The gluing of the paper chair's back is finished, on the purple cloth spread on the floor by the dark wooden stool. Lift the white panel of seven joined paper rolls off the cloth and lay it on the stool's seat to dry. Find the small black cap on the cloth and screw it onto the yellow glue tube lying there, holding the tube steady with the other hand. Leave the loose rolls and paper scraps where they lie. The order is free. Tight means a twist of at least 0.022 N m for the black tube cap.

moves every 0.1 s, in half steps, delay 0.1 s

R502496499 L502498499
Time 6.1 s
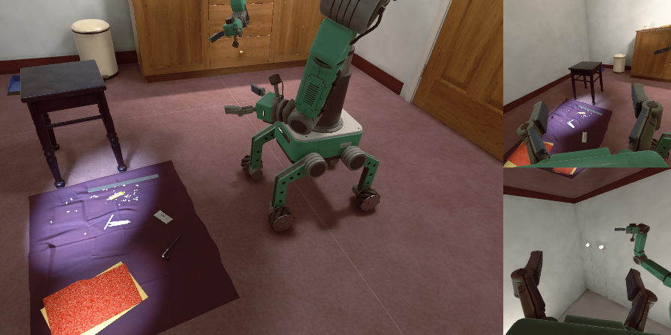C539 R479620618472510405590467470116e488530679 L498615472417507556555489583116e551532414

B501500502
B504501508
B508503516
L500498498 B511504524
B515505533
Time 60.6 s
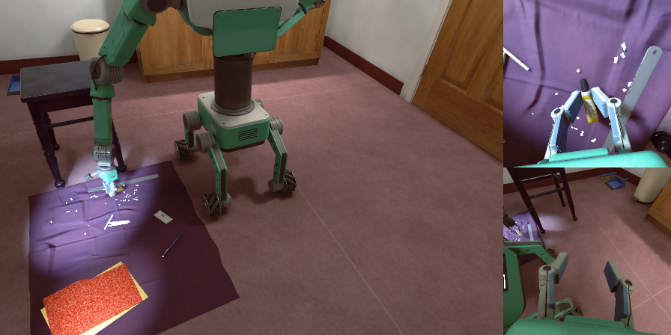C539 R482668672419558504518518597060e587585699 L355772526493599491423500564017e371640555

L499518498500500502511
L498508500
hold
hold
hold
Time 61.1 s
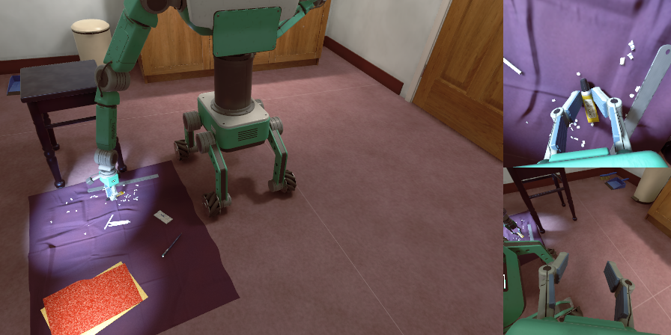C539 R482668672419558504518518597060e587585699 L354776526492599491423500564028e375642552

hold
hold
hold
L502478500
L503456503
L505434503498496500500e431446555
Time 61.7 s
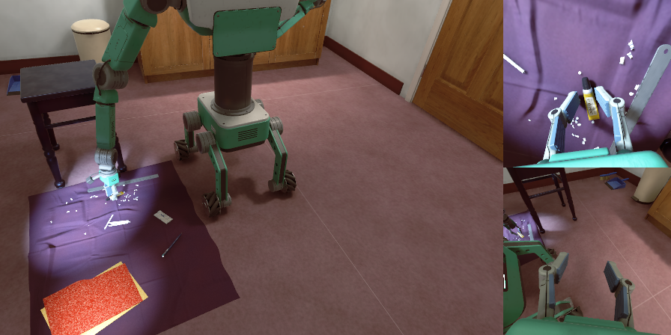C539 R482668672419558504518518597060e587585699 L355772526492599492423499564028e369638556

L515428498496490499506
L530450489494478499500
L544480482490468498511
L551498478488464499500
L550500480488462499505
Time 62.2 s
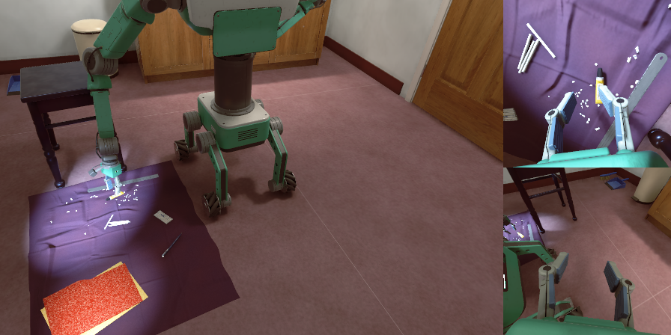C539 R482668672419558504518518597060e587585699 L363763523496599484411504546039e362632565

L551500478486462499500
L549500477486462499505
L550500480488462497500
L553500478488462497507
L550500480488464499500
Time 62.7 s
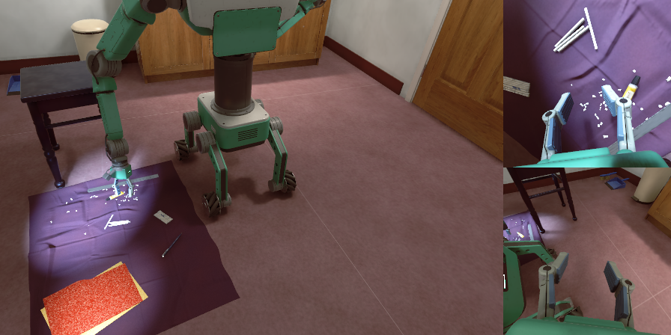C539 R482668672419558504518518597060e587585699 L376763517505596472401509512056e365634565

L550500480488464499500
L551500478488462497500
L551500478488462497500
L549500479488462499500
L548500481488464499500
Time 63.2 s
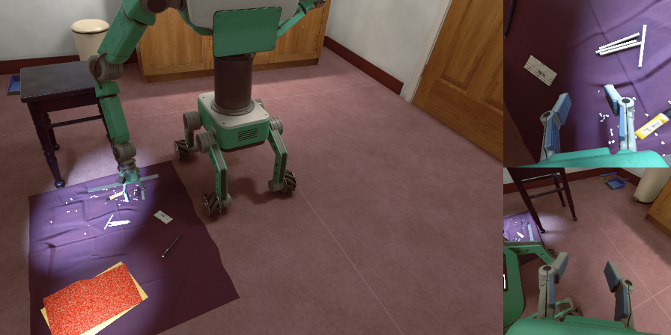C539 R482668672419558504518518597060e587585699 L390764512518592465403509476056e367636561

L549500479488464499500
L550500480488462497500
L550500480488462497500
L550500480488462499500
L550500480488464499500
